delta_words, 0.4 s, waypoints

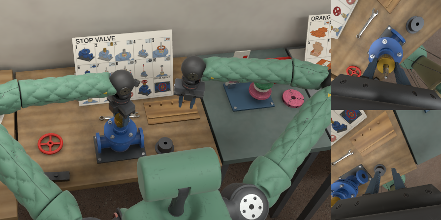R 218 1444 1152, 0 100 0, 100 0 -9, 33. L -30 1455 1075, 0 100 0, 64 0 -76, 45. Base. Camera 2437, 8 79 61, 100 -10 0

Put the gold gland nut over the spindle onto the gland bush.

R right 0 L left 1 down 1 ccw 11 open 15 B500500500
